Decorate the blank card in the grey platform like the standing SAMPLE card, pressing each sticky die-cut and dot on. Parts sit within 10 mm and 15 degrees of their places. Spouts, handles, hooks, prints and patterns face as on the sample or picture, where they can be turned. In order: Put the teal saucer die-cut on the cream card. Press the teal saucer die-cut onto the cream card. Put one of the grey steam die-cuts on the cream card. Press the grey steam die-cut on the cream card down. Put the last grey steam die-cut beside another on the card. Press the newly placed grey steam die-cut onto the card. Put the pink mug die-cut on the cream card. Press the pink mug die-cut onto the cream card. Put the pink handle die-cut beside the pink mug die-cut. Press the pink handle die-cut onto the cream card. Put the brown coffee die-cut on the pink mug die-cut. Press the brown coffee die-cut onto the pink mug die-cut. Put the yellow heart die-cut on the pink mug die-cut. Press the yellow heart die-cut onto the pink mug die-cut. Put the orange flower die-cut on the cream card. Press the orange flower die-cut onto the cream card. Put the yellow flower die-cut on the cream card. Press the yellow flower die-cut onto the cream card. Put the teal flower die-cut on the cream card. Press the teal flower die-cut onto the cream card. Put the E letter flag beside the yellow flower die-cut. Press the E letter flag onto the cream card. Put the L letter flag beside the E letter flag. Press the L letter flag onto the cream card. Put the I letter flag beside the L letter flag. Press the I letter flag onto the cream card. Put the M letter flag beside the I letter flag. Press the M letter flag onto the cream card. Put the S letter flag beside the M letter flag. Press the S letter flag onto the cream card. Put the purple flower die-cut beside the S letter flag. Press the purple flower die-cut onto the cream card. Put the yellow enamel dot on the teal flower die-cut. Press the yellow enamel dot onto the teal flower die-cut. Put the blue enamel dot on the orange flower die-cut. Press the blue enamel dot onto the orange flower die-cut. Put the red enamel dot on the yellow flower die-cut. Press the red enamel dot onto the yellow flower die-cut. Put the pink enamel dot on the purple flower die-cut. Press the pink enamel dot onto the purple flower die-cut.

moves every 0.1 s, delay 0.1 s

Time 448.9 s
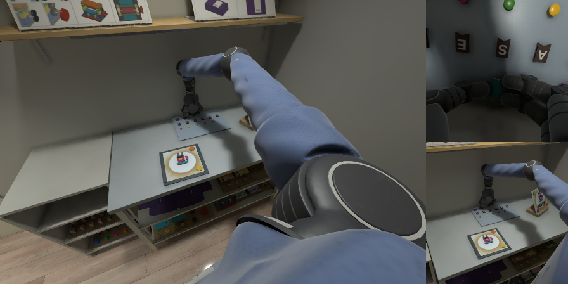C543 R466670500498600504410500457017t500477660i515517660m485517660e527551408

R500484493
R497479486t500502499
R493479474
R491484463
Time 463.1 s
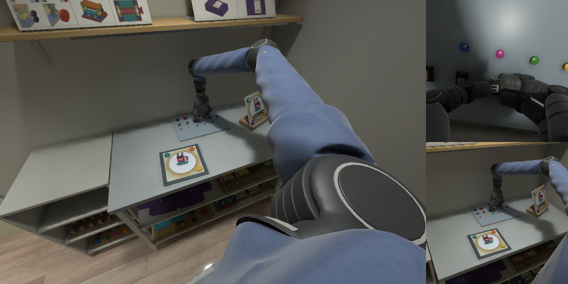C543 R484667489500600500412500452010t500481659i515513661m485513661e553544409

R496487453t500504498m500498499
R496493447500502500500
R496498444499502500500t500503498
R495499443499503500500
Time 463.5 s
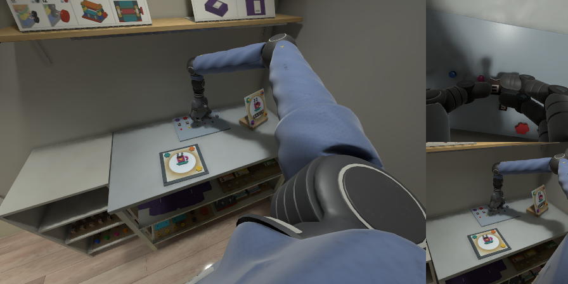C543 R482661471500600502411501454011t500481659i515514661m485513661e566541408

R495498443i500498499e517500496
R495498442499502500500
R495498442498503500500
R496498443498503500500
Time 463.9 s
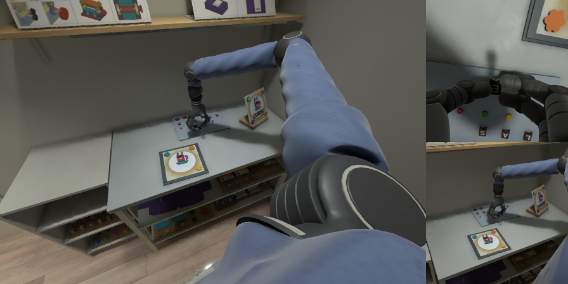C543 R480660447500600502410501457011t500481659i515514661m485513661e576539406

R495500442499502500500
R495500442499502500500m500499499e504501499
R495499443499502499500
R495498443499502499500
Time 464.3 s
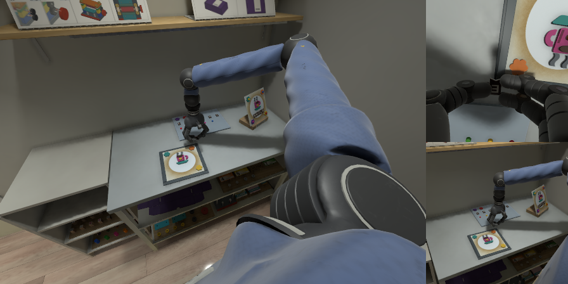C543 R479660423500600502408500461011t500481659i515514661m485514661e580540405

R495499443499503500500t500503499m500498499
R496500445e496501501
R497503450499502500500
R496505458499502500500
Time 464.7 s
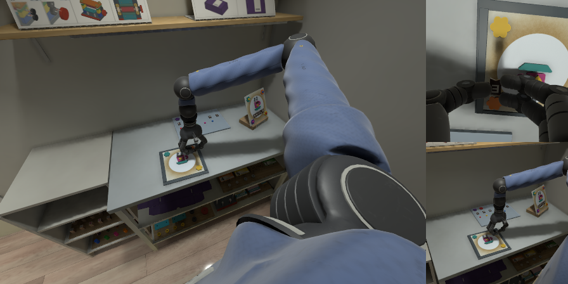C543 R477660398500600502407501464011t500481659i515514661m485514661e578540406

R497510469
R498513480499501500500
R499509490
hold
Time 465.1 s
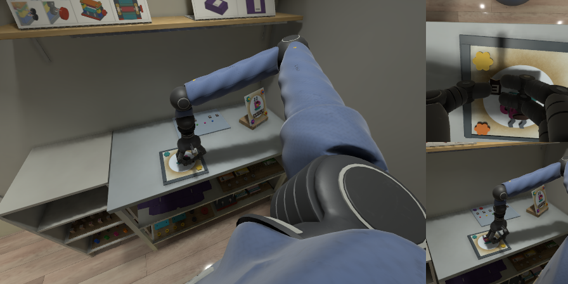C543 R476664385500600501406500466011t500481659i515514661m485514661e574542407

hold
hold
R501502498
R502506498499500500500
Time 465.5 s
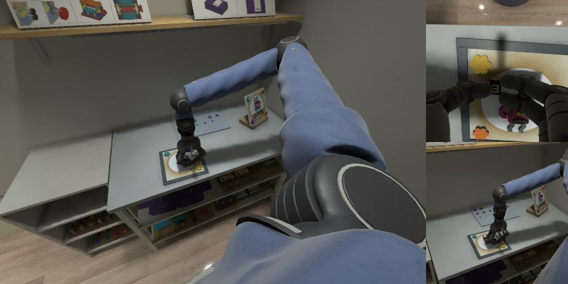C543 R476665384500600501406500466011t500481659i515514661m485514661e574543407

R502508499
R500507499
R499505499
R500502499t500502499i500498499m500499499
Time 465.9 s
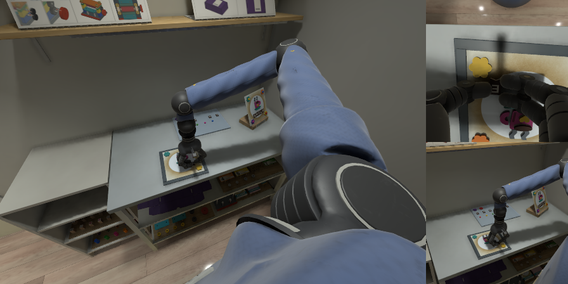C543 R476669384500600500406500466011t500481659i515514661m485514661e574545407

R500500498t500501500i500499500m500499500
R500499498t500499500i500501500m500501500
Rt500498500i500503500m500503500
Rt500496500i500504500m500504500
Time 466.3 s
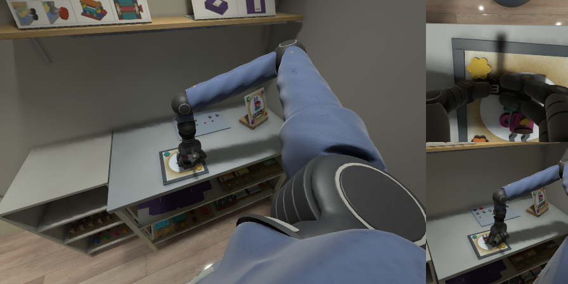C543 R476670384500600500406500466011t500481659i515514661m485514661e574545407

Rt500499500i500504500m500504500
hold
Rt500502499
hold
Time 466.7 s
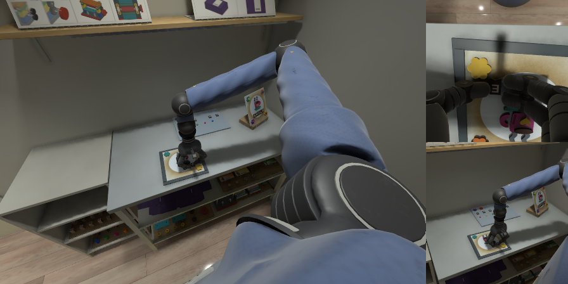C543 R476670384500600500406500466017t500479659i515518661m485518661e574545407

Ri500500499
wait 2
R500494499
R499490499
R493492497500500502500e504497500
R488497495499500504500e504500500
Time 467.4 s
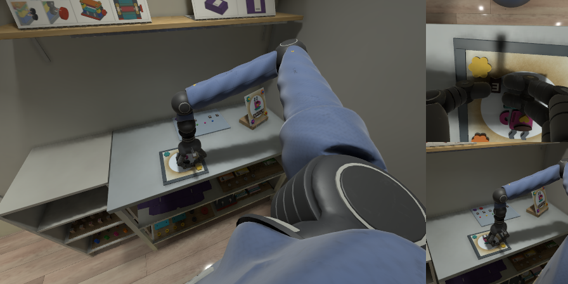C543 R476668384500600500406500466016t500480658i515518660m485518661e574544407

R490501495499500504500
R497505497
R500505499
R500505499
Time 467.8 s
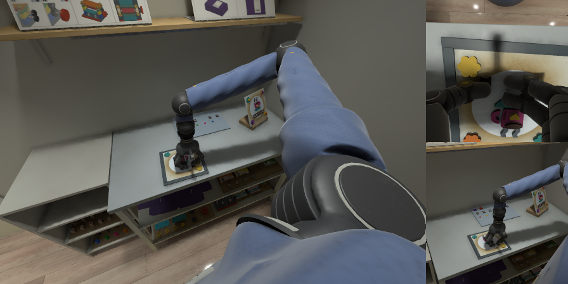C543 R472670383495600499406495466016t500480658i515518660m485519661e575546407

hold
hold
R499492501t500499502
R498483504t500497502i500503500m500503499
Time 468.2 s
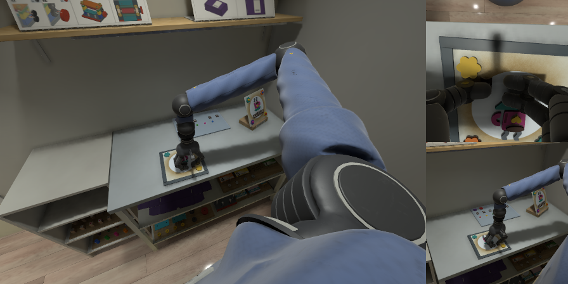C543 R472671383495600499406495466016t500480657i515518660m485519661e574547407

R495478513
R492478523500499499500t500498500m500502500
R489483535e494489500
R486490543e491493501
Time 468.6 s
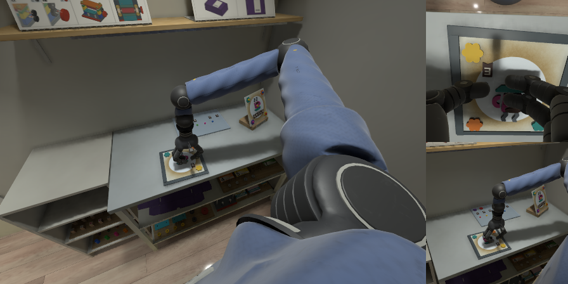C543 R470663389496600498406495466021t500478659i515521660m485521660e575543407

R484495548e488498502
R484497549501499499500e483498503
R485498548e480499503
R485498548e480500503
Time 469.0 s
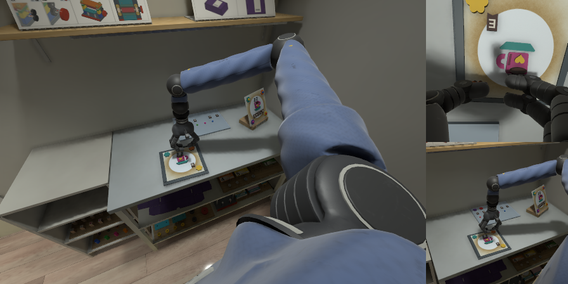C543 R464660410497600498406496465021t500477659i515521660m485521660e569540408

R485498548e477500503
R485498548502500499500e474500503
R484498548502499499500e471501503
R484499548e468503503
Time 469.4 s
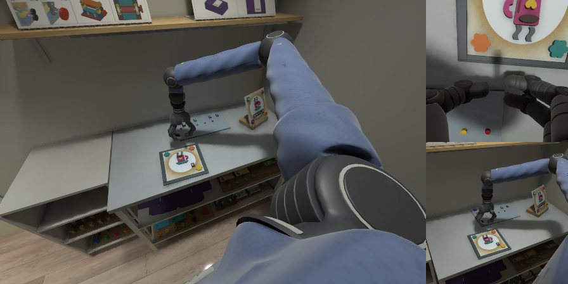C543 R458660431498600498407497465021t500477659i515521660m485521660e559539409

R484498549e467503502
R484499548e465503501
R485499547502499499500
R486500546
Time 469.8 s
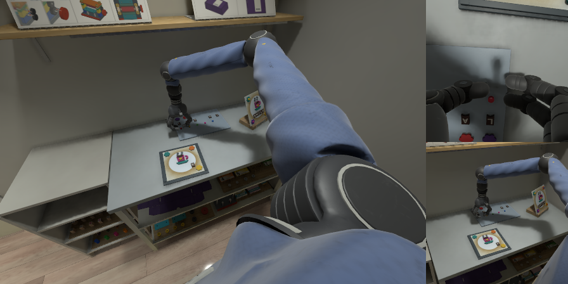C543 R451660453499600498407498464022t500477659i515521660m485521660e546539409

R486503540
R488506534
R492510523
R496512513
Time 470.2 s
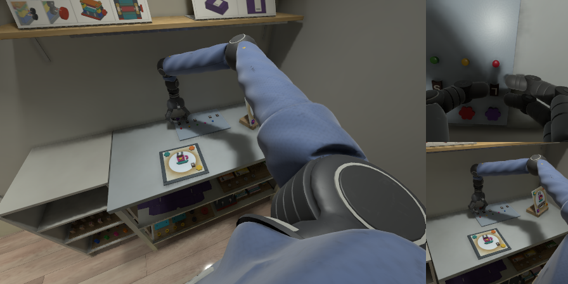C543 R445662471500600498407499463022t500477659i515521660m485521660e529542408

R499508505
hold
hold
hold
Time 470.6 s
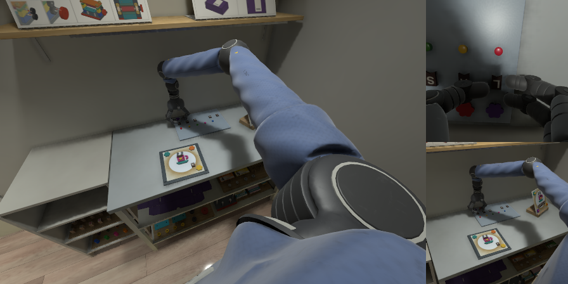C543 R444666475500600499407499463022t500477659i515521660m485521660e525545408

R499503498
R498508498501499499500
R499510499
R499508499
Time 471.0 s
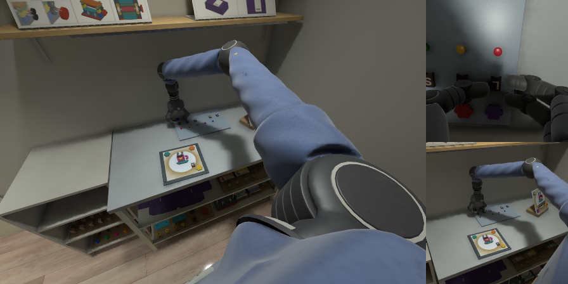C543 R444668475500600500407500462022t500477659i515521660m485521660e524546408

R500505498
R500503498
hold
hold
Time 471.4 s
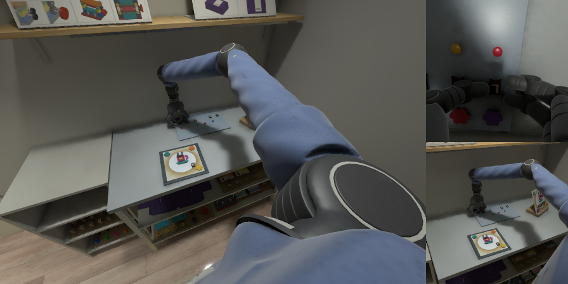C543 R444671475501600500407501462022t500477659i515521660m485521660e523548408

Rt500505500i500496500m500496500
Rt500506500i500495500m500495500
Rt500502500i500495500m500495500
R500498498t500499499i500495500m500495500
